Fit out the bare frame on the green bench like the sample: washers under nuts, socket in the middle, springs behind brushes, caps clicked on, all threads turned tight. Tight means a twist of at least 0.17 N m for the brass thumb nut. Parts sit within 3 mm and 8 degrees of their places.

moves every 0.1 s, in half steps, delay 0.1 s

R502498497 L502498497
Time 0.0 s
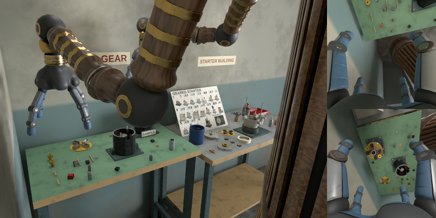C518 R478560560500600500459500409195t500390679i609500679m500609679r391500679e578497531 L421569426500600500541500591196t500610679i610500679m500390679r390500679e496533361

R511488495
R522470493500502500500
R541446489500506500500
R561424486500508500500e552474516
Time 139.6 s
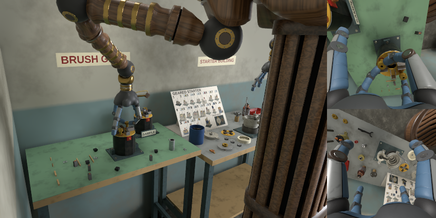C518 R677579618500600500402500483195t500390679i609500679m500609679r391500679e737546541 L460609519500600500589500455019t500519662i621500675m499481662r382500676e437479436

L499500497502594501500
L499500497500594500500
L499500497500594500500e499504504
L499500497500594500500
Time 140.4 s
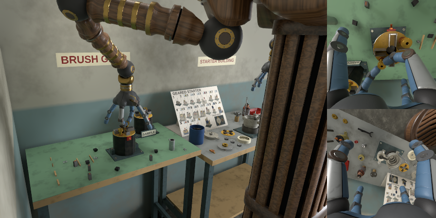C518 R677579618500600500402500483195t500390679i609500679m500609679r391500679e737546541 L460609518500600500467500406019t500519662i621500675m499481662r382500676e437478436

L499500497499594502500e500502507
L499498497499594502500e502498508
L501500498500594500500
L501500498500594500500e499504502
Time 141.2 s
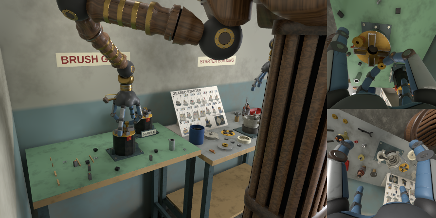C518 R677579618500600500402500483195t500390679i609500679m500609679r391500679e737546541 L460609518500600500402500520019t500519662i621500675m499481662r382500676e437478436

L499498497502594501500
L499498497500594500500
L499500497500594500500r502500500e499506504
L499500497500594500500
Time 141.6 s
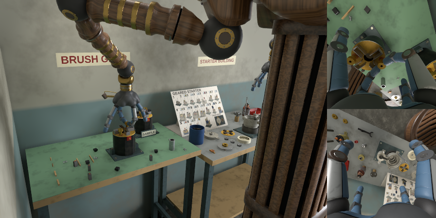C518 R677579618500600500402500483195t500390679i609500679m500609679r391500679e737546541 L460609518500600500439500580019t500519662i621500675m500481662r383500677e437478436

L499498497500594500500e501500506
L499498497502590501500
L501498498502560501500e501500506
L499500497500524500500
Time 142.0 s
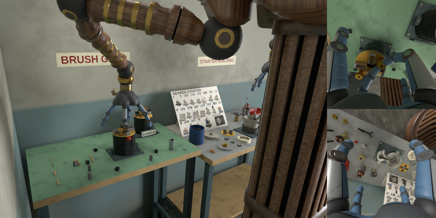C518 R677579618500600500402500483195t500390679i609500679m500609679r391500679e737546541 L460609518500600500506500600019t500519662i621500675m500481662r385500677e437478436

hold
L499498497
Lt500495497m501507496
L499500497500496500500t500498498m501503498
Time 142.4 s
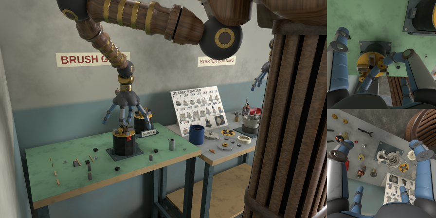C518 R677579618500600500402500483195t500390679i609500679m500609679r391500679e737546541 L460609518500600500516500599019t500519662i621500675m500481662r385500677e437478436

L499500497500490500500t500501500m500499500
L499500497500462500500
L501500498500428500500t500502500m500498500e499502502
L501500498500410500500t500502500m500498500
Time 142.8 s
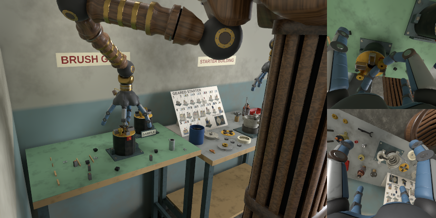C518 R677579618500600500402500483195t500390679i609500679m500609679r391500679e737546541 L460610518500600500495500600022t500521663i621500675m501479662r385500677e437478436

L501498498500408500500t500503500i503500498m500497500r496500498e501498503
L499498497501406498500t500502500
L499498497500406500500i510500494r488500494e499502502
L499500497500406500500i515500490r485500492e499502504
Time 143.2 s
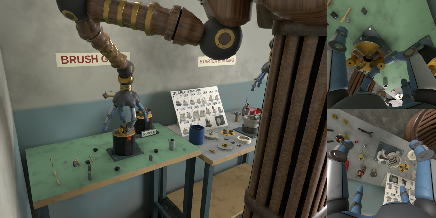C518 R677579618500600500402500483195t500390679i609500679m500609679r391500679e737546541 L460609519500600500431500572027t500524663i623500674m501477662r382500675e437478436

L501500498500408500500i515500490r480500488e499502504
L502500497500408500500i513500490r486500491e501500503
L499498497500406500500i510500492r489500492
L499500497500406500500i507500494r492500493e499504502
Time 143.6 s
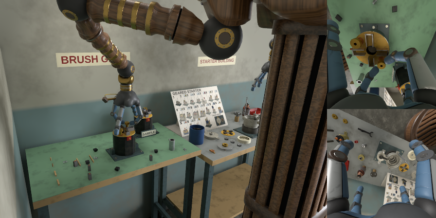C518 R677579618500600500402500483195t500390679i609500679m500609679r391500679e737546541 L460610519500600500401500510028t500524662i640500663m501476662r362500664e437478436

L499500497500408500500r493500495e499500504
L499500497500408500500i502500498
L499498497500406500500e501500503
L499498497501406498500
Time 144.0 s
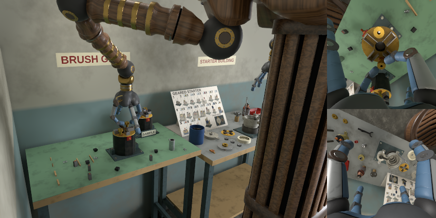C518 R677579618500600500402500483195t500390679i609500679m500609679r391500679e737546541 L460610519500600500418500442028t500524662i645500658m501476662r354500657e437478436

L501500498501408498500e501500503
L499500497500408500500
L499498497500408500500
L499498497500406500500e499504502
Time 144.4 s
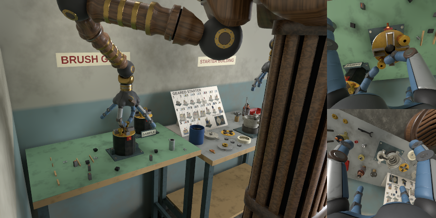C518 R677579618500600500402500483195t500390679i609500679m500609679r391500679e737546541 L460609519500600500476500403028t500524662i646500658m501476662r354500658e437478437

L499500497500406500500
L501500498500408500500e499502504
L501500498501408498500
L499498497501408498500e500500500
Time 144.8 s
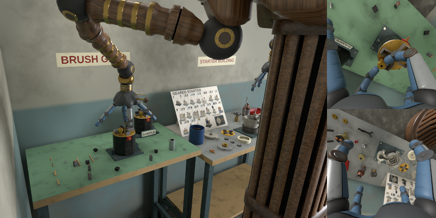C518 R677579618500600500402500483195t500390679i609500679m500609679r391500679e737546541 L460609519500600500545500411028t500524662i646500658m501476662r354500658e437478436

L499500494500406500500
L499500497500406500500e499504504
L501500498500408500500
L499498497500408500500e501500503
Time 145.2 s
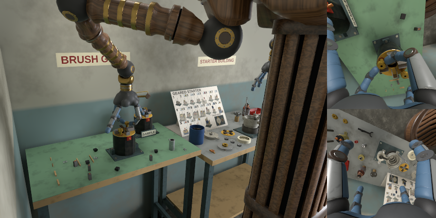C518 R677579618500600500402500483195t500390679i609500679m500609679r391500679e737546541 L460610519500600500593500462028t500524662i646500658m501476662r354500658e437479436

L499498497500406500500
L499498497502406501500e500500500
L499500497503408499500t500499500m499501500e501500503
L501500496501408498500t500496500m499504500
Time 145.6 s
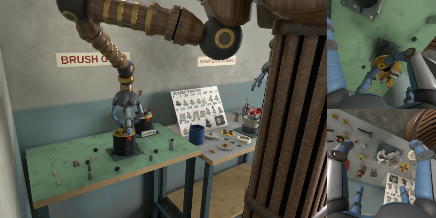C518 R677579618500600500402500483195t500390679i609500679m500609679r391500679e737546541 L460609519500600500595500532028t500524662i646500658m500476662r354500658e437479436

L499500497500408500500e499506502
L499500497500422500500t500496500m500504500
L499498497500458500500t500501500m500505500
Lt500499499m500503498
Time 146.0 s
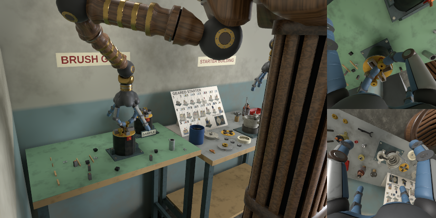C518 R677579618500600500402500483195t500390679i609500679m500609679r391500679e737546541 L460610519500600500559500581021t500520663i646500658m500479663r354500658e437479436

Lt500496497i494500505m500506495r503500503
L501500498500516500500t500493496i492500506m499509493r507500506e500500507
L501500498500552500500i492500506r508500506e500500507
L501498498500584500500t500494496i492500506r508500506e501498506
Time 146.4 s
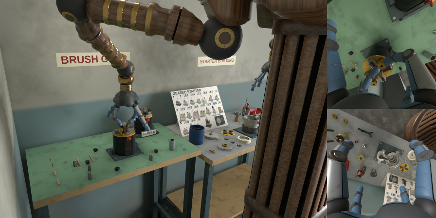C518 R677579618500600500402500483195t500390679i609500679m500609679r391500679e737546541 L460610519500600500565500576019t500519662i640500662m499481662r358500661e437479436

L502498497500594500500i492500506m501509494r508500506
L501498496502594501500i492500505r508500505e501500503
L499498497502596501500i492500505r508500505
L499498497500596500500i492500505r508500505e501498506
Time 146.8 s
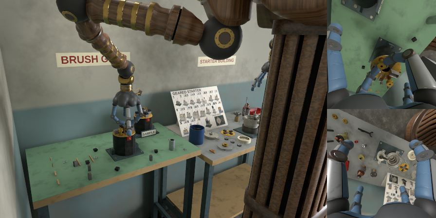C518 R677579618500600500402500483195t500390679i609500679m500609679r391500679e737546541 L460610519500600501599500515019t500519662i631500669m500481662r369500669e437479436

L499498497500594500500i492500505r508500505
L499498497500594500500i492500504r508500505e501500503
L499498497500596500500i491500504r508500504
L499498497500596500500e499502504
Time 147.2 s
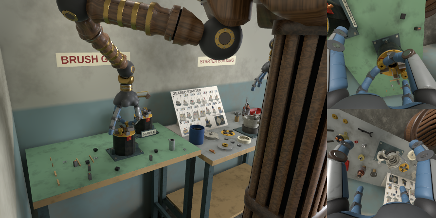C518 R677579618500600500402500483195t500390679i609500679m500609679r391500679e737546541 L460610519500600500584500445019t500519662i621500674m499481662r377500674e437478436

L499498497500594500500
L499498497500594500500i498500502r504500501e501498506
L499498497502596501500
L499498497502596501500e501500503
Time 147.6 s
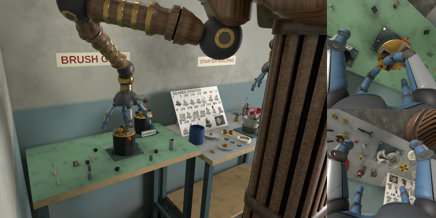C518 R677579618500600500402500483195t500390679i609500679m500609679r391500679e737546541 L460610518500600500526500404019t500519662i617500676m500481662r384500676e437478436

L498498499500594500500
L498498499499594502500e500500507
L499498497500596500500
L499498497500596500500e501500506
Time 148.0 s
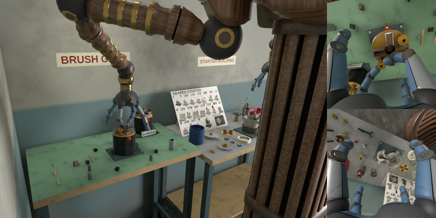C518 R677579618500600500402500483195t500390679i609500679m500609679r391500679e737546541 L460610518500600500456500410019t500519662i616500677m500481662r385500677e437478436

L499498497500594500500
L501496498502594501500e501500506
L500498500502596501500
L500498500500596500500e501498506
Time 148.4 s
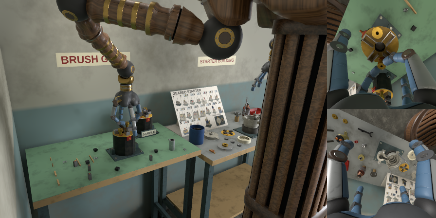C518 R677579618500600500402500483195t500390679i609500679m500609679r391500679e737546541 L460610518500600501407500462019t500519662i616500677m500481662r385500677e437478436

L499496497500594500500
L501496498500594500500e501498503
L501498498500596500500
L501498498502596501500e501498506
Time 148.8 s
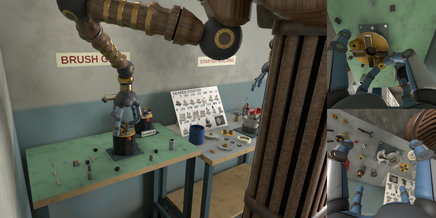C518 R677579618500600500402500483195t500390679i609500679m500609679r391500679e737546541 L460610518500600500406500533019t500519662i616500677m500481662r385500677e437478436

L501498498502594501500
L501496498500594500500e499502504
L499496497500596500500
L501498498500596500500e501498506
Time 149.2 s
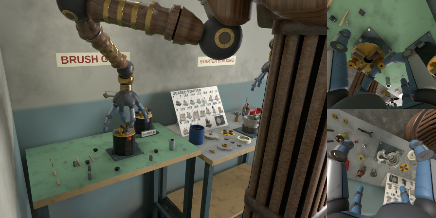C518 R677579618500600500402500483195t500390679i609500679m500609679r391500679e737546541 L460610519500600500451500587019t500519662i616500677m500481662r385500677e437478436

L501498498502596501500
L501496498502586501500
L499496497500550500500e501498506
L499498497500516500500
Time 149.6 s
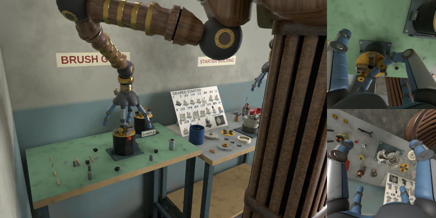C518 R677579618500600500402500483195t500390679i609500679m500609679r391500679e737546541 L460610519500600501515499599019t500519662i616500677m500481662r385500677e437478436

hold
hold
L501496498500494500500t500496498m500507496
L501498498500484500500t500499499m500502499
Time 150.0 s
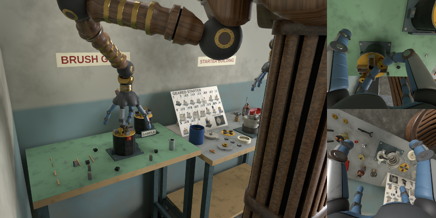C518 R677579618500600500402500483195t500390679i609500679m500609679r391500679e737546541 L460610519500600501517499599019t500519662i616500677m500481662r385500677e437478437

L501498498500454500500t500501500m500499500
L499498497500424500500t500502500e499504502
L499500497500410500500t500502499m499498499
L499500497500406500500t500502499m499498499e499504504
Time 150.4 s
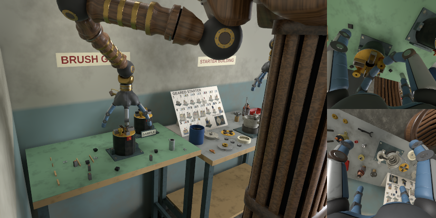C518 R677579618500600500402500483195t500390679i609500679m500609679r391500679e737546541 L460610519500600500476500597022t500521663i616500677m500479663r385500677e437478436

L501500498500406500500t500502500i504500498m499497500r496500498
L501500498500406500500m500498500e501498506
L501500496500406500500t500501500i512500494r488500494
L499498497500406500500t500501500i517500490r485500492e499504502
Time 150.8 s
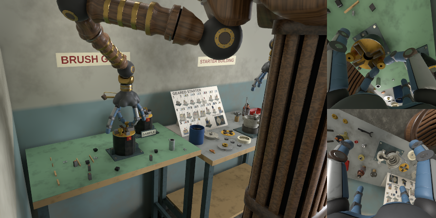C518 R677579618500600500402500483195t500390679i609500679m500609679r391500679e737546541 L460610519500600500418500557027t500523662i619500676m500476662r382500675e437478437

L499498497500406500500i520500487r479500488e499502502
L499500497500406500500t500501501i517500488r483500489e499504504
L499500497501408498500i512500491r488500491e501502503
L499500497501408498500i507500494r494500495
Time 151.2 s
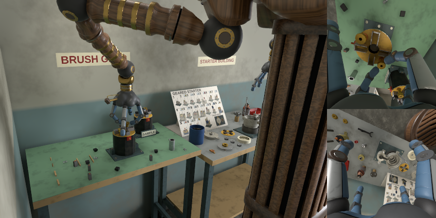C518 R677579618500600500402500483195t500390679i609500679m500609679r391500679e737546541 L460610519500600500401500489028t500524663i641500662m500476662r359500662e437478437

L499500497500406500500e499506502
L499498497500406500500i502500498e501500506
L499498497500408500500i503500497r497500497
L501500498500408500500i504500496e499504502
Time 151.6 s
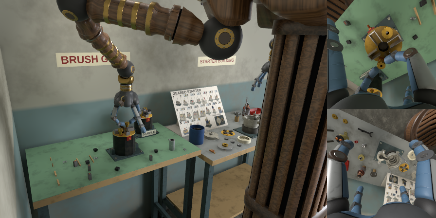C518 R677579618500600500402500483195t500390679i609500679m500609679r391500679e737546541 L460610519500600500432500427028t500524663i643500660m500476662r355500659e437478436

L501500498501406498500
L499500497501406498500i504500496r497500497e499504502
L499500494500406500500
L499498497500408500500i503500497e501500506
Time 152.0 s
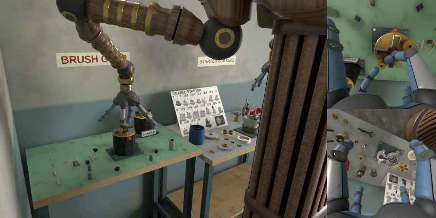C518 R677579618500600500402500483195t500390679i609500679m500609679r391500679e737546541 L460610519500600501497501400028t500524663i643500660m500476662r357500661e437479436

L501498498501408498500
L501498498500406500500e499504502
L501500496500406500500e499502504
L499500497500406500500i503500497e499502504
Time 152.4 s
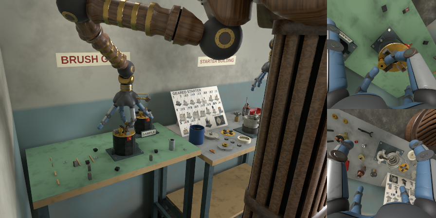C518 R677579618500600500402500483195t500390679i609500679m500609679r391500679e737546541 L460610519500600500563500422028t500524663i642500661m500476662r357500660e437479436

L499500497501406498500e501502503
L499498497501408498500
L499498497500408500500i503500497e498506499
L499498497500406500500e499504502
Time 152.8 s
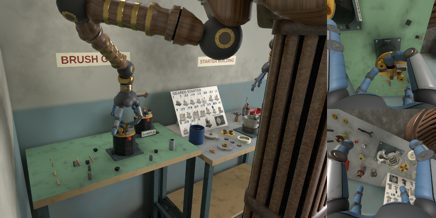C518 R677579618500600500402500483195t500390679i609500679m500609679r391500679e737546541 L460610519500600500598500482028t500524663i641500662m500476662r357500660e437479436

L499500497500406500500i503500497e499504502
L499500497500408500500t500497500i506500495m500502501r497500497e501500503
L499500497500408500500t500495500m500504501
L499498497500406500500t500495500m500505500e498504499
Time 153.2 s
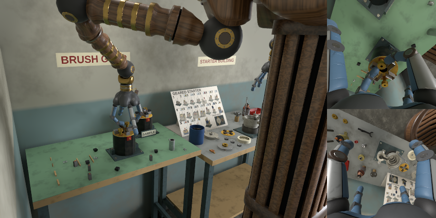C518 R677579618500600500402500483195t500390679i609500679m500609679r391500679e737546541 L460610519500600500586500551026t500523663i642500662m500477663r357500661e437479436

L501498496502428501500t500495500i503500497m500505500
L499500497502466501500t500499499m500502499
Lt500497497i499500500m500505496r497500498
Lt500495495i497500503m499509493r501500501
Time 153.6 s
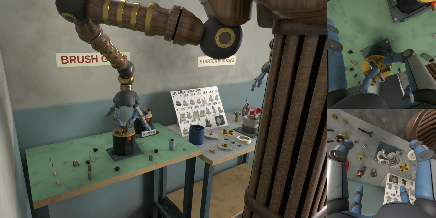C518 R677579618500600500402500483195t500390679i609500679m500609679r391500679e737546541 L460610519500600500557500582021t500519663i643500660m501479664r358500661e437480435

L499500497500522500500t500494495i494500505m499510493r506500505e501498506
L499498497500560500500i493500505r508500506
L501498496500588500500i492500506r509500507e501498503
L501498496500596500500i493500505r508500505
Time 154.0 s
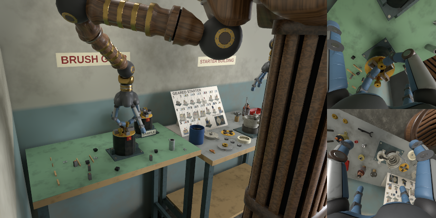C518 R677579618500600500402500483195t500390679i609500679m500609679r391500679e737546541 L460610519500600500579500562019t500519662i635500666m499481662r364500666e437480436

L499498497500596500500i492500505r508500505e501498506
L499498497500594500500i494500504r507500505
L499496497500594500500i495500503r508500505e501498503
L499498497500596500500i495500503m501509495
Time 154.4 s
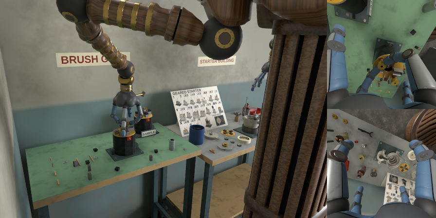C518 R677579618500600500402500483195t500390679i609500679m500609679r391500679e737546541 L460610519500600500600500494019t500519662i628500672m499481662r371500671e437479436

L499498497500596500500t500494496i497500502r501500500e499502502
L499498497500594500500i497500501r501500500e499500502
L499498497500594500500r502500501e501496506
L499498497500596500500
